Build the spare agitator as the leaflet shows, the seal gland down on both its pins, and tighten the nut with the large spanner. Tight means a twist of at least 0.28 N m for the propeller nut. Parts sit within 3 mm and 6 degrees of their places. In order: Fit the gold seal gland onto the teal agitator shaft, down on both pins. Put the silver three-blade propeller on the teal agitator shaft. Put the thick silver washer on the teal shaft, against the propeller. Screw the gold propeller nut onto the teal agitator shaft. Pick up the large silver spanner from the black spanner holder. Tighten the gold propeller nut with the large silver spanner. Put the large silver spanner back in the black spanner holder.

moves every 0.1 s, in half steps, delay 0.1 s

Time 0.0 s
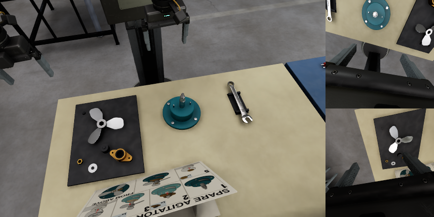C559 R392605345500600500597500523110e362517399 L497604375500600500403500477110e541511420

hold
B500500506
B500500520
L503500501 B500500539
R506498498 B500500553
R509498499 B500500558
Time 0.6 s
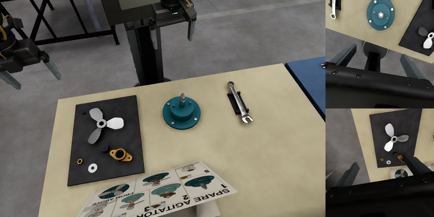C559 R405606338500600500595500532110e371517389 L507604379500600500405500468110e547511428

R507498500 B500500554
B500500542
B500500523
hold
R491502501
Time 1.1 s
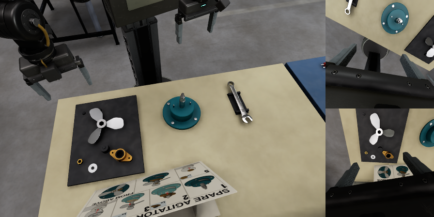C559 R425605332500600500590500544110e385517378 L521604385500600500410500456110e553511439

hold
L500500500
hold
R503498501
hold
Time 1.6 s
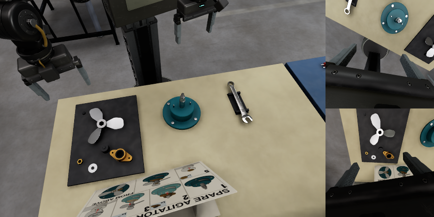C559 R425605332500600500590500544110e384517379 L520604385500600500410500456110e553511438

hold
hold
hold
hold
R498498501
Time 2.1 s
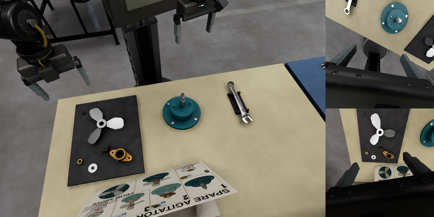C559 R424605332500600500590500544110e384517379 L520604385500600500410500456110e553511438

R492496498499502498500
R479492495496504498500
R464488491492506496500
R450484491488506494500
R435482491487508492500
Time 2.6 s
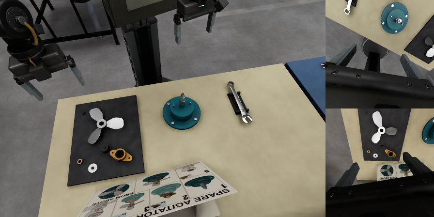C559 R418603330503600495591499541110e377517382 L520604385500600500410500456110e553511438

R427484492486510490500
R419488495485512489500
R417494497484510487500
R418504498484510487500
R423516502484508484500
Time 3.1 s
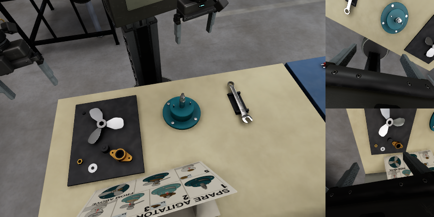C559 R399601329512598482594494533110e355525393 L520604385500600500410500456110e553511438

R435526504484506484500
R452536504486502483500e411600533
R471544503486500483500e423614522
R491554501486496483500e435626511
R507572495486488487500e454626498
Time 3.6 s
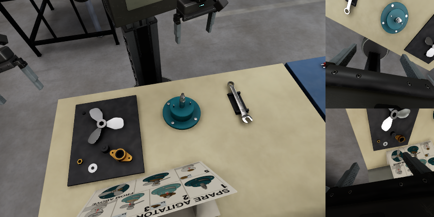C559 R388610330526591469593484533110e334551401 L520604385500600500410500456110e553511438

R517602493491476494500e471638479
R531626493493466500500e491642462
R553634495495460506500e510638452
R574626498494454509500e528622442
R586610501492452510500e543606436
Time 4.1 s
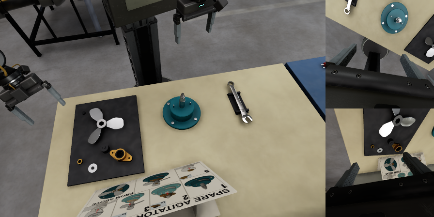C559 R398639328535590473580487559110e333583391 L520604385500600500410500456110e553511438

R598588500491448511500e554588434
R597572503489450512500e557574438
R596556504486452512500e561558441
R586544504486458512500e558544447
R576532504488462511500e553530454
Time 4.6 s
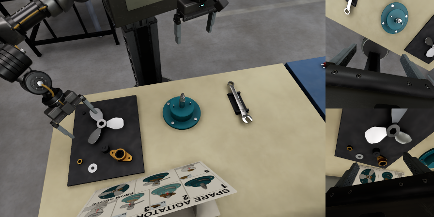C559 R421657329536591479549500587110e347601376 L520604385500600500410500456110e553511438

R558522503491470508500e545520464
R544514504493476507500e537514472
R527508503493486505500e523510484
R514504503497492502500e509500492
Re503500498
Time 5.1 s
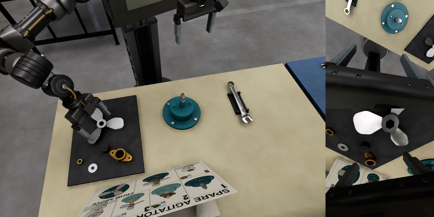C559 R431660329535592480532508594110e354604370 L520604385500600500410500456110e553511438

R500498500
hold
hold
R517504479500502500460e516494484 L524516496500492500500
R537510455501502502460e543490463 L550532492500484500500
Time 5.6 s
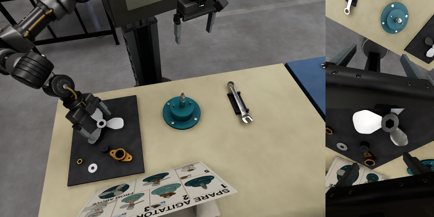C559 R432660328535592480532508594107e355604369 L521604385500600500411500455110e554512438

R553516432509500513461e590484433 L579550484500476500500
R561520423517500527500e634466412 L597558479500472500500
R563524422522500538500e670438404 L604564479500470500500
R557528428524500545500e692420418 L602564483500468500500
R535536449517500539500e668438444 L601562484500468500500
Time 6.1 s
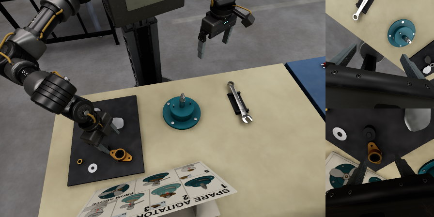C559 R445666311514599494531501595068e388593350 L543619380500600501424500435110e567521435

R517546471512502531500e627468475 L601562484500468500500
R500540490507502517500e569492491 L600564482499468498500
R498520497 L598564480499468498500
L598566480499468498500e551564489
L597562482499470498500e553570492
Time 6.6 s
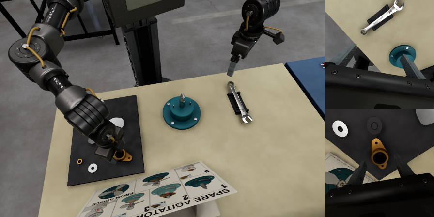C559 R447673307500600501532499595068e405589347 L567634376500600501444500417110e579534431

L585552485500474500500
L565540489500480500500
L537522494499488498500
L512508496
hold
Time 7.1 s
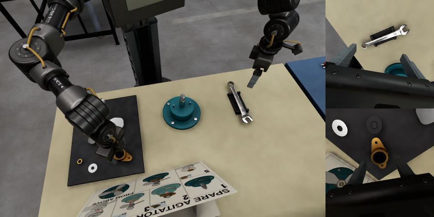C559 R448673307500600500532500595068e405589347 L581643373500600500457500410110e586544430

hold
L501500502
hold
R500502500
R500516500
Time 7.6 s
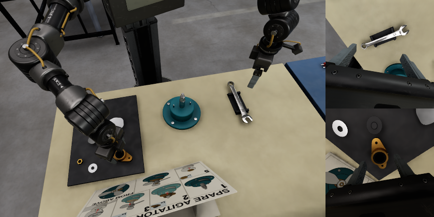C559 R447673307500600500532500595068e405590347 L581643373500600500457500410110e586544430

R500534500500498500500e509506499
R500542500e508500502
R502534499e510500498
R501520502e506502498
hold
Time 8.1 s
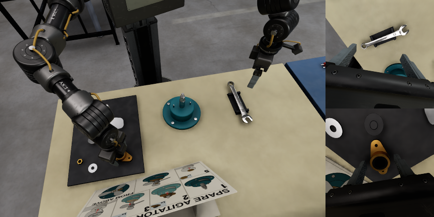C559 R448681307500600501531499595068e407591347 L581643373500600500457500410110e586544430

hold
R498500501498500501471
hold
R500498500500500500500
hold
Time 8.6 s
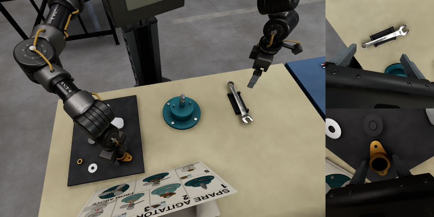C559 R447681307500600500531500595054e407591347 L581643373500600500457500410110e586544430

hold
hold
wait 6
R500470500e498472497
R503442501e496444498
R514412510500496500500e498414497
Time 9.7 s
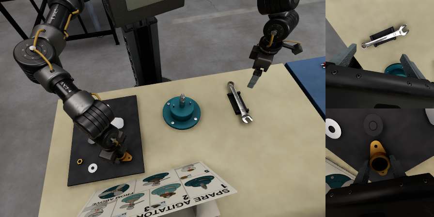C559 R448678307500600500531500595048e407586346 L581643373500600500457500410110e586544430

R527404525500490500500e501412502
R551412542500484500500e512420504
R569432557500482500500e528434505
R582448565500482500500e539452504
R584454568500482500500e547464504
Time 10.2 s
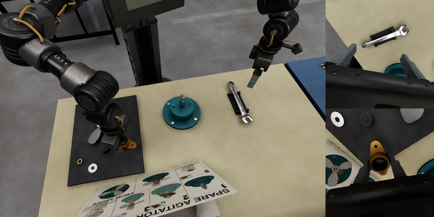C559 R458659315500600500521500598048e411568347 L581643373500600500457500410110e586544430

R585456570500482500500e555456508
R584456568502482499500e561452511
R582456569502482499500e562460513
R585454570500482500500e564466514
R585458570500482500500e570462520
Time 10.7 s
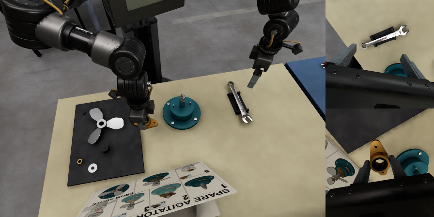C559 R479649332500600500506500600048e425559350 L581643373500600500457500410110e586544430

R585460570500482500500e574456526
R586464572500482500500e578464529
R586472572500482500500e578476529
R586486572502482499500e581490529
R582498565502484499500e575500528
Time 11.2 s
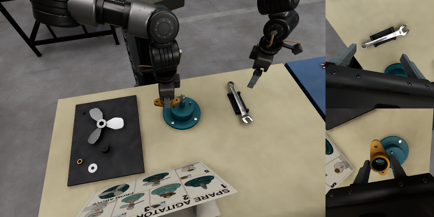C559 R500641349500600500490500600048e444552356 L581643373500600500457500410110e586544430

R561512550500488500500e562510523
R540520533e544516514
R519516516e521512505
Re506504501
hold
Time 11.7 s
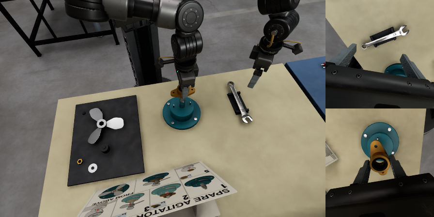C559 R512645359499600500484500599048e454554359 L582643373500600500457500410110e586544430

hold
hold
R498510501
R498524501
R497534502
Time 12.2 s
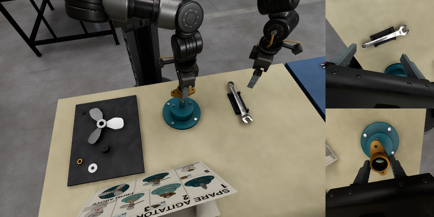C559 R511646359500600500484500599048e454556359 L581643373500600500457500410110e586544430

R498536501
R498536501
R500536500500498500500
R500534500
R500534500
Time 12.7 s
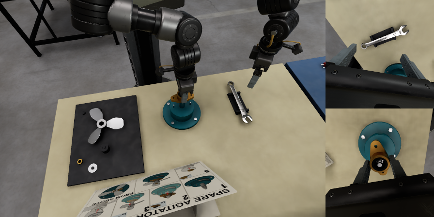C559 R511656359500600500483500599048e455563358 L581643373500600500457500410110e586544430

R500534500e506522498
R498536501e506524498
R498534501e507520500
R498532501e504518499
R498526501
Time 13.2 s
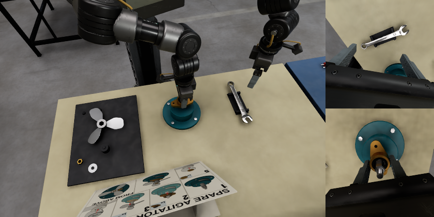C559 R511665359500600500483500599048e457568357 L581643373500600500457500410110e586544430

R498520501
R498510501
hold
hold
hold
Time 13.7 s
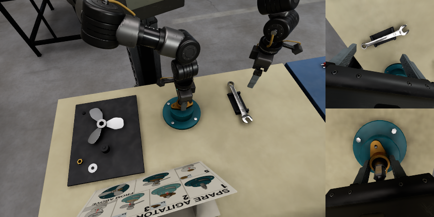C559 R511669359500600500483500599048e457570357 L581643373500600500457500410110e586544430

R500498500
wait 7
R500500500500500500514
R500500500500500500512
hold
hold
hold
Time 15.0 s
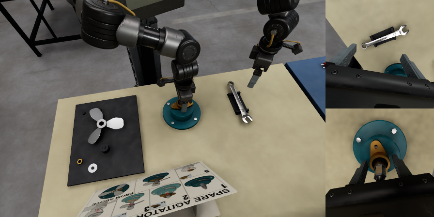C559 R511669359500600500483500599060e457570357 L581643373500600500457500410110e586544430

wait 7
R498486501
R498470501
R500442500
R498420501500500500496
R490402500500490500500
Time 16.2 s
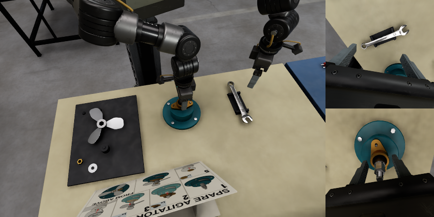C559 R511661359500600500483500599060e455564357 L581643373500600500457500410110e586544430

R476404497502480499500
R444432490503466498500e438440492
R413470483504458499500
R390496479504452499500
R388506478504452499500
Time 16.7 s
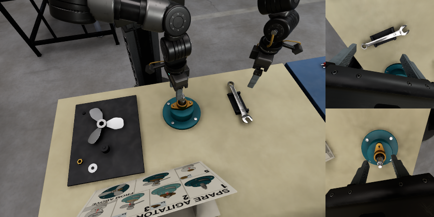C559 R499645357501600502460499592056e438552354 L581643373500600500457500410110e586544430

R388512478504452499500
R391520480504452499500e402500485
R391526480504452499500e407506489
R391532480504452499500e409510492
R393532479504452499500e412516496
